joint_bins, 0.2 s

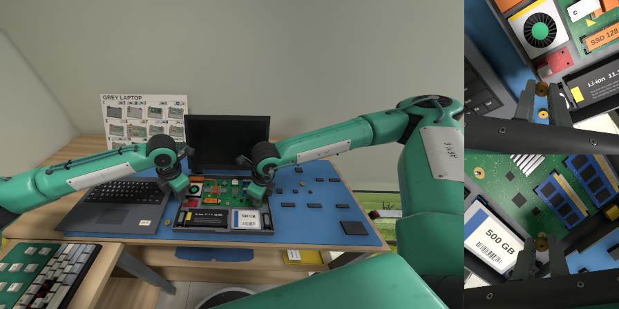R joints 103 47 -114 131 -93 74 -141, 419 -179 843, 0 0 -100, 69 -72 0, 17. L joints 80 33 -83 116 84 -95 29, 484 89 867, -1 0 -100, -80 -60 1, 17. Torso joints 543. Base. Camera 137 -19 1341, 73 -17 -66, -23 -97 0

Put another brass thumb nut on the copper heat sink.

128 128 128 128 128 128 128 0 128 118 129 119 127 127 205 1 128 128 128 128
